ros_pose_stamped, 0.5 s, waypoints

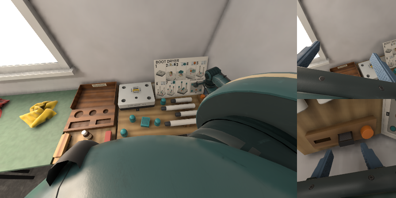R 267 -644 889, -15 -30 -94, 88 -48 1, 60. L 424 144 1419, 80 -57 -18, -59 -71 -38, 110. Base. Head -32 50. Camera 95 -40 1419, 54 -33 -77, -52 -85 0
right_pose: {position: {x: 0.2668, y: -0.6442, z: 0.8888}, orientation: {x: 0.848, y: 0.502, z: -0.141, w: 0.091}}
right_gripper: {position: 0.0600}
left_pose: {position: {x: 0.4237, y: 0.1444, z: 1.4185}, orientation: {x: 0.671, y: -0.373, z: 0.637, w: 0.070}}
left_gripper: {position: 0.1100}
base: {forward: 0.0000, left: 0.0000, turn_left: 0.000}
head: {pan: -0.552, tilt: 0.880}

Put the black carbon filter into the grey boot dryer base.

right_pose: {position: {x: 0.2588, y: -0.6592, z: 0.8456}, orientation: {x: 0.848, y: 0.503, z: -0.141, w: 0.092}}
left_pose: {position: {x: 0.4236, y: 0.1443, z: 1.4185}, orientation: {x: 0.671, y: -0.373, z: 0.637, w: 0.070}}
base: {forward: -0.0001, left: 0.0001, turn_left: 0.000}
